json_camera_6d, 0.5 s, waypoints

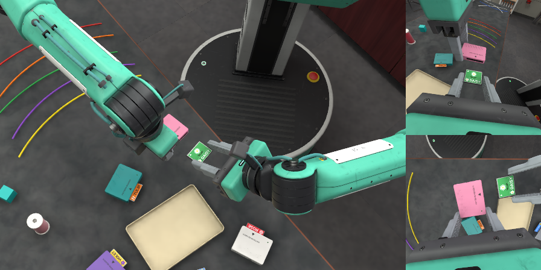R -94 19 909, 5 30 95, 76 60 -23, 54. L 7 41 900, -69 -22 69, 60 -72 36, 42. Camera 949, 6 -42 -91
{"right": {"position": [-0.094, 0.019, 0.909], "rotation": [0.646, -0.738, 0.196, 0.762, 0.604, -0.234], "gripper": 0.054}, "left": {"position": [0.007, 0.041, 0.900], "rotation": [-0.417, -0.661, -0.624, 0.596, -0.717, 0.361], "gripper": 0.042}}

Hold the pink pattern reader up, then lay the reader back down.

{"right": {"position": [-0.094, 0.021, 0.907], "rotation": [0.592, -0.775, 0.221, 0.805, 0.554, -0.213], "gripper": 0.044}, "left": {"position": [0.001, 0.036, 0.902], "rotation": [-0.417, -0.661, -0.624, 0.594, -0.718, 0.362], "gripper": 0.032}}
